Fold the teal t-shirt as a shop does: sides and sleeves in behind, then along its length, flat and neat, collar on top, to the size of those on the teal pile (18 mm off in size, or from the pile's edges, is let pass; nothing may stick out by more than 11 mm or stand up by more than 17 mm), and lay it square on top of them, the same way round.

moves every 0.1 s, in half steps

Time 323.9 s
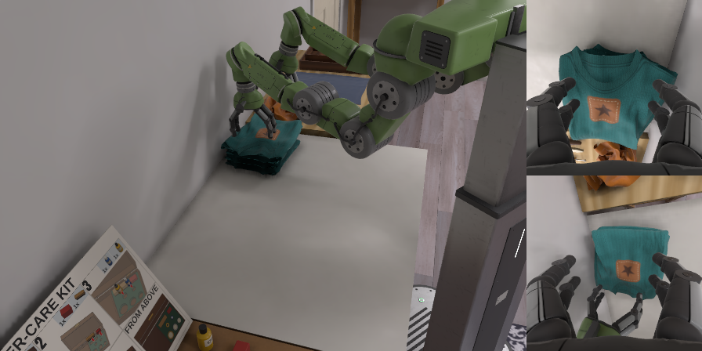C535 R500679633470595506588530463109t518437647i518563647m482562647r482437647e585641594 L482697600507600498405507530110t519563647i518437647m482437647r482563647e531647546

L507462491504504514500
L507464491504504514500
L507466491504504514500
L507468491502504514500
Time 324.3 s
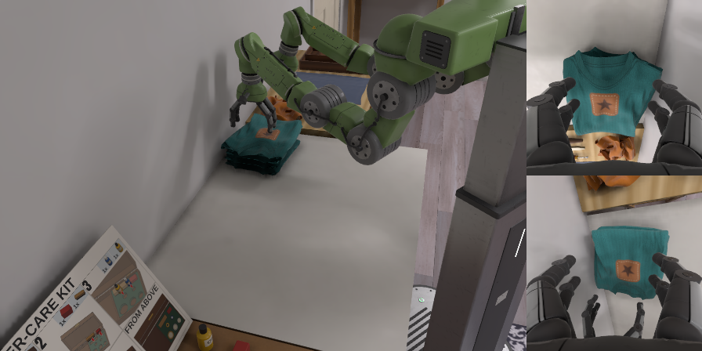C535 R501679633470595506588530463109t518437647i518563647m482562647r482437647e585641594 L483689599496600501406496533110t519563647i518437647m482437647r482563647e535648543

L505472491502504514500
L505474491502504512500
L505476491502506512500
L507478491502506512500
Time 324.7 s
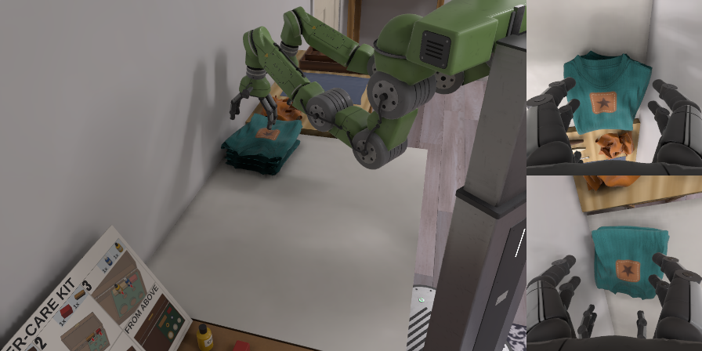C535 R501679633470595506588530463109t518437647i518563647m482562647r482437647e585641594 L483684597486599504408486536110t519563647i518437647m482437647r482563647e539650541

L507478491503504510500
L505480491503502510500
L505484491502502510500
L505488493501504508500
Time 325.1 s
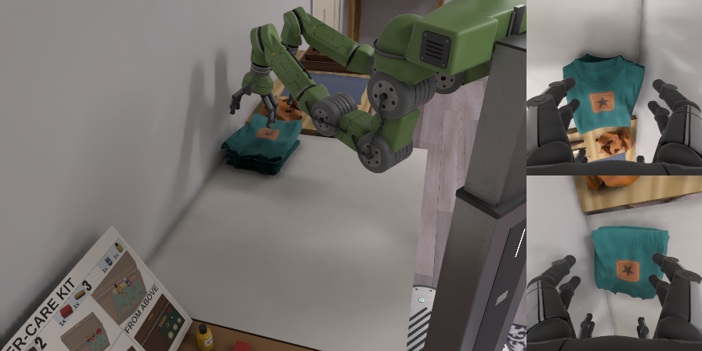C535 R501679633470595506588530463109t518437647i518563647m482562647r482437647e585641594 L483680595479598506410478538110t519563647i518437647m482437647r482563647e542652538

L504492497
hold
hold
hold
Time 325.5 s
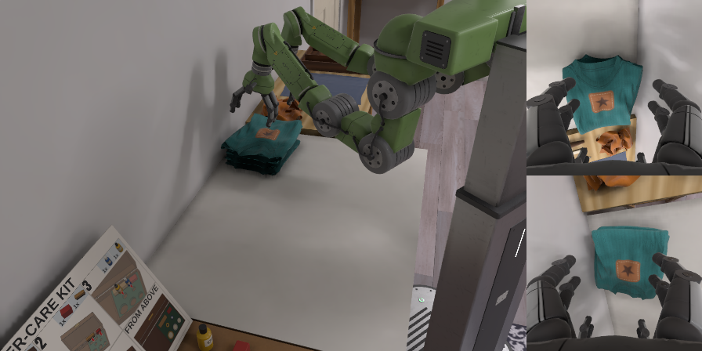C535 R500679633470595506588530463109t518437647i518563647m482562647r482437647e585641594 L483679595477597507411477539110t519563647i518437647m482437647r482563647e542653538

L504502501498506500500t500498500i500503500m500501500r500498500
L503504504498512498500t500496501i500507501m500506501r500493501
L503506506496514499500t500483502i500526502m500525502r500474502
L503508508496518499500t500497500i500503500m500502500r500496500
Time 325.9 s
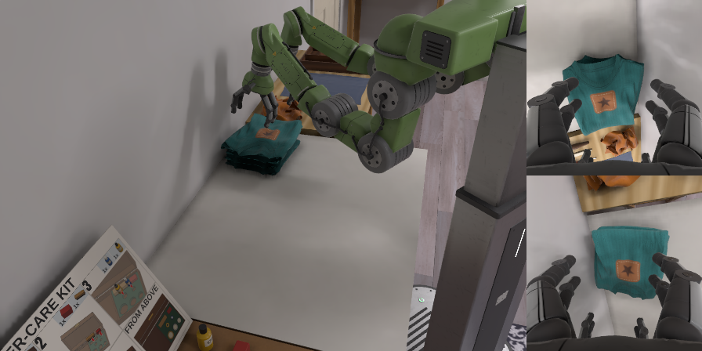C535 R501679633470595506588530463109t518437647i518563647m482562647r482437647e585641594 L483680596479598506414478546096t519557648i518445648m482444648r482555648e542653539

L503510510496520499500i500500499m500500499r500500499
L502508510496520499500t500505498i500495498m500496498r500505498
L502510510495522497500t500500499i500500499m500500498
L503512510495524497500t500495499i500504499m500502499r500496499
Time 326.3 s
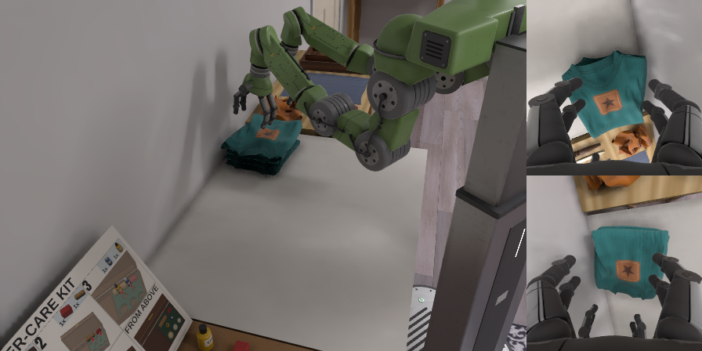C535 R501679633470595506588530463109t518437647i518563647m482562647r482437647e585641594 L483683598482598506422482560093t519556647i518447647m482447647r482552647e540653541

L502512510496526499500t500493500i500504500m500504500r500497500
L502512510496526499500t500490500i500510500m500510500r500489500
L502512512495526497500t500499500i500503500m500502500r500497500
L502514512493528497500t500498500i500505500m500505500r500495500
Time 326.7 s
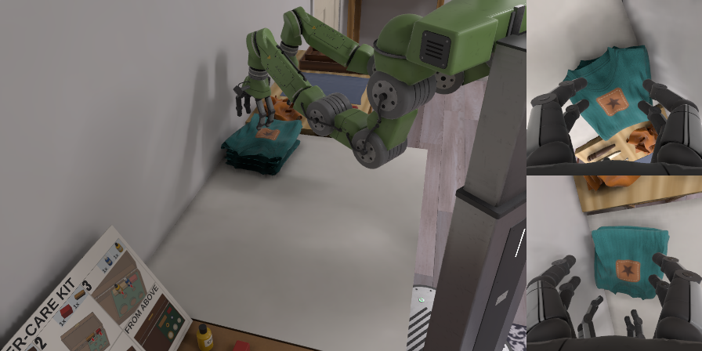C535 R501679633470595506588530463109t518437647i518563647m482562647r482437647e585641594 L483686601485599505435486575077t519548647i518454647m482453647r482545646e538654543

L502514510493528497500t500499500m500503500
L502514510495528497500t500495500i500505500m500505500r500495500
L502514510495530497500m500505500
L502514510494528499500t500496500i500505500m500505500r500495500
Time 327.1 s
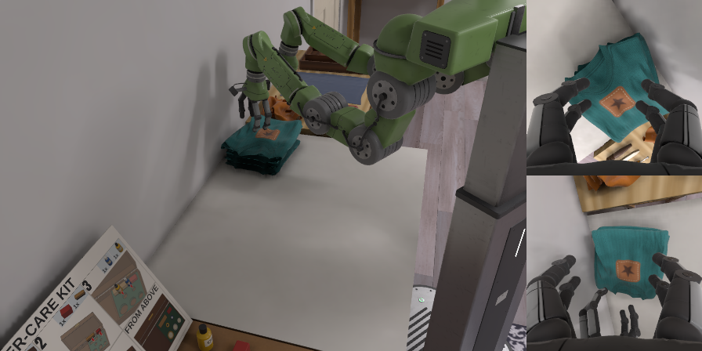C535 R500679633470595506588530463109t518437647i518563647m482562647r482437647e585641594 L483690603489599504453492588071t519545647i518458646m482457647r482542646e536654545

L502516510495518497500t500496500i500504500m500505500r500496500
L501514508t500495500i500505500m500505500r500495500
L501514508499502496500t500495500i500505500m500505500r500495500
L501514508499500496500t500495500i500505500m500505500r500495500
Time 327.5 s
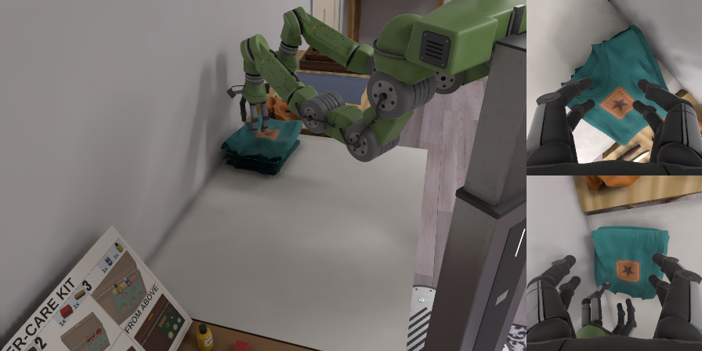C535 R500679633470595506588530463109t518437647i518563647m482562647r482437647e585641594 L482694605492600502461495592061t519540647i518463646m482462647r482537646e535655548

L501514506499500496500t500495500i500505500m500505500r500495500
L501514506499500496500t500495500i500505500m500505500r500495500
L501512506499500496500t500495500i500505500m500505500r500495500
L501512506499500496500t500495500i500505500m500505500r500495500
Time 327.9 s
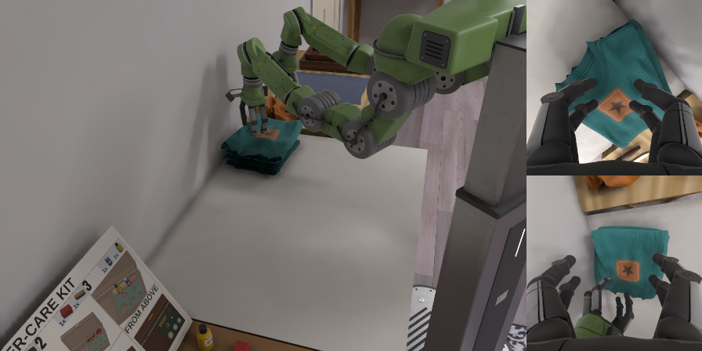C535 R500679633470595506588530463109t518437647i518563647m482562647r482437647e585641594 L482697607496600501461498592050t519534647i518468647m482468647r482531646e533654549

L501512506499500496500t500495500i500505500m500505500r500495500
L501512504t500495500i500505500m500505500r500495500
L501510504500500498500t500495500i500505500m500505500r500495500
L503508504500500498500t500495500i500505500m500505500r500495500
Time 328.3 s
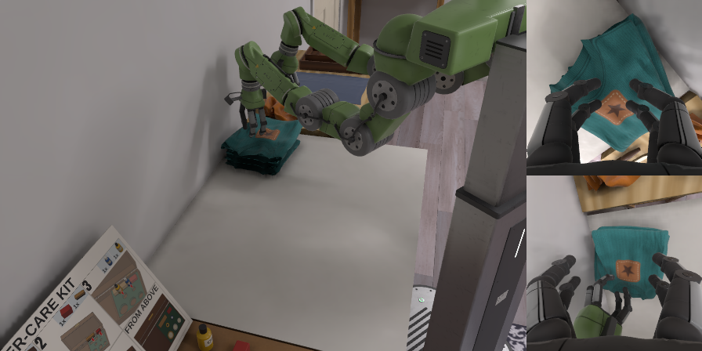C535 R500679633470595506588530463109t518437647i518563647m482562647r482437647e585641594 L481700608498600500461499592038t519528647i518474647m482473647r482526646e532654551

L502508502500500498500t500495500i500505500m500505500r500495500
L502506502500500498500t500495500m500504500
L502502500t500493498i500509497m500510497r500491497
Lt500486495i500520492m500521492r500480492
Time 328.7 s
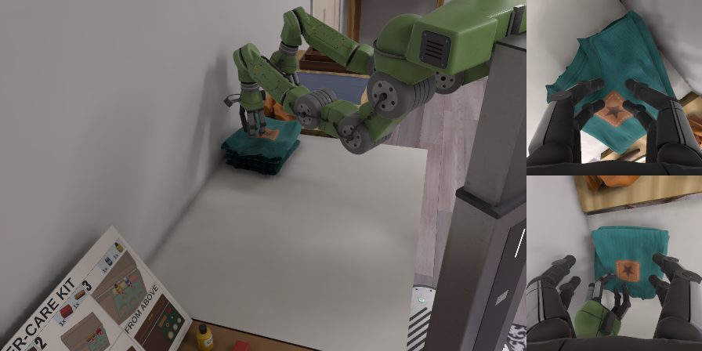C535 R500679633470595506588530463109t518437647i518563647m482562647r482437647e585641594 L481702609500600500461500592026t519521646i518479646m482479646r482520646e531654551

Lt500498499i500503499m500504499r500497499
Lt500504502i500494503m500494503r500506503
Lr500512505
Lm500492502
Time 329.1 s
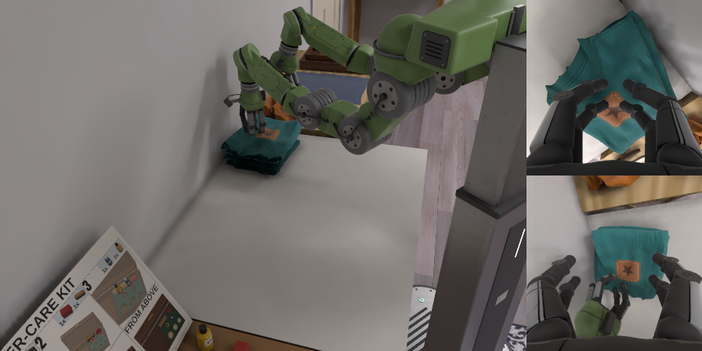C535 R501679633470595506588530463109t518437647i518563647m482562647r482437647e585641594 L481702609500600500461500592023t519520646i518482646m482482646r482518646e531654551

L502500500
L502506502500502500500
L504508501
L504506499
